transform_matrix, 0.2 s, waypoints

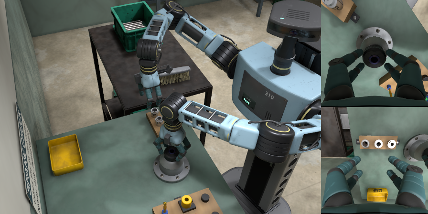R 407 -281 173, 0 0 -100, 21 98 0, 60, tips 19 -38 131, 19 38 131, -19 38 131, -19 -38 131. L 455 -70 102, 0 0 -100, -46 89 0, 48, tips 19 32 131, 19 -32 131, -19 -32 131, -19 32 131. Base. Camera 898 502 1025, -41 -59 -70, -82 57 0
right matrix: -0.979 0.205 -0.001 0.407 0.205 0.979 -0.001 -0.281 0.001 -0.001 -1.000 0.173; gripper: 0.060; thumb: 0.019 -0.038 0.131; index: 0.019 0.038 0.131; middle: -0.019 0.038 0.131; ring: -0.019 -0.038 0.131
left matrix: -0.888 -0.459 -0.001 0.455 -0.459 0.888 -0.003 -0.070 0.002 -0.002 -1.000 0.102; gripper: 0.048; thumb: 0.019 0.032 0.131; index: 0.019 -0.032 0.131; middle: -0.019 -0.032 0.131; ring: -0.019 0.032 0.131
base: 0.000 0.000 0.000

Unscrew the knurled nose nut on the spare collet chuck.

right matrix: -0.979 0.205 -0.002 0.407 0.205 0.979 -0.001 -0.282 0.002 -0.002 -1.000 0.173
left matrix: -0.907 -0.422 -0.001 0.454 -0.422 0.907 -0.003 -0.070 0.002 -0.003 -1.000 0.093; gripper: 0.043; thumb: 0.019 0.030 0.131; index: 0.019 -0.030 0.132; middle: -0.019 -0.028 0.131; ring: -0.019 0.025 0.131
